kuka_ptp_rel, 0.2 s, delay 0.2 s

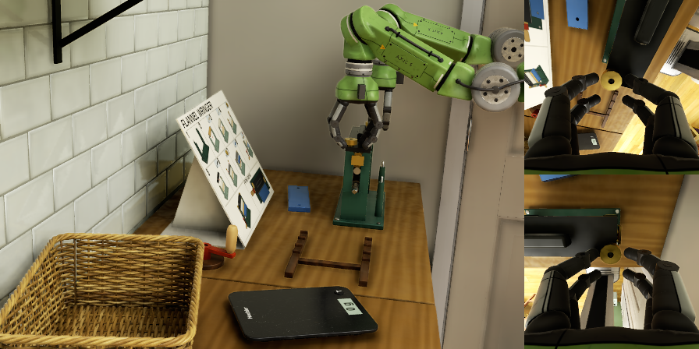R joints -8 16 77 13 131 133 -132, 596 -122 1102, 0 0 -100, 2 -100 0, 35, tips 19 -25 147, 18 26 146, -18 25 147, -18 -25 146. L joints -7 43 18 56 111 158 134, 647 126 1101, 0 0 -100, -96 -27 0, 36, tips 18 26 146, 18 -26 147, -18 -25 146, -18 25 146. Torso joints 840. Base. Camera 581 1712 1442, 16 -95 -26, -98 -18 5

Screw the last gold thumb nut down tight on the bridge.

R: PTP_REL {A1 -0.18, A2 0.29, A3 -1.05, A4 1.15, A5 -0.51, A6 0.79, A7 5.09}
R: GRIP(9.4)
R: SET_thumb({thumb_x 0.0, thumb_y 10.3, thumb_z -4.3})
R: SET_index({index_x 0.0, index_y -15.1, index_z -6.4})
R: SET_middle({middle_x 0.0, middle_y -15.2, middle_z -6.4})
R: SET_ring({ring_x 0.0, ring_y 15.4, ring_z -6.4})
L: PTP_REL {A1 -0.02, A2 0.37, A3 0.14, A4 -0.93, A5 1.10, A6 -1.24, A7 -4.31}
L: GRIP(6.5)
L: SET_thumb({thumb_x 0.0, thumb_y -9.9, thumb_z -4.4})
L: SET_index({index_x 0.0, index_y 15.8, index_z -6.0})
L: SET_middle({middle_x 0.0, middle_y 15.8, middle_z -6.4})
L: SET_ring({ring_x 0.0, ring_y -15.4, ring_z -6.4})
